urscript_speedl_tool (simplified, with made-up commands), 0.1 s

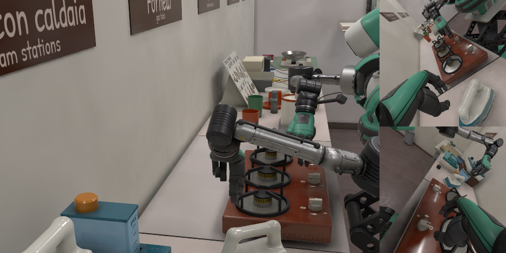R 333 507 1280, 1 100 -2, -39 -1 -92, 42, tips 15 18 124, 24 74 126, 7 75 125, -10 41 61, -22 40 55. L 88 452 941, -1 100 1, -20 1 -98, 23, tips 15 -28 125, 24 -66 126, 6 -65 125, -10 -40 66, -22 -39 60. Base. Camera 644, -1 29 96, 100 3 0

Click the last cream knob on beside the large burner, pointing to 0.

right: speedl(in_tool([-0.085, 0.024, -0.095, 0.03, -0.01, 0.67]), a=5)
right: rq_move(63)
right: set_thumb([-0.003, -0.047, 0.002])
right: set_index([-0.002, 0.050, 0.004])
right: set_middle([0.000, 0.055, 0.000])
right: set_ring([0.000, 0.000, 0.000])
right: set_little([0.000, 0.000, 0.000])
left: speedl(in_tool([0.000, 0.000, 0.000, 0.00, 0.00, 0.00]), a=5)
left: rq_move(195)
left: set_thumb([0.000, 0.000, 0.000])
left: set_index([0.000, 0.000, 0.000])
left: set_middle([0.000, 0.000, 0.000])
left: set_ring([0.000, 0.000, 0.000])
left: set_little([0.000, 0.000, 0.000])
set_base([0.000, 0.000, 0.00])
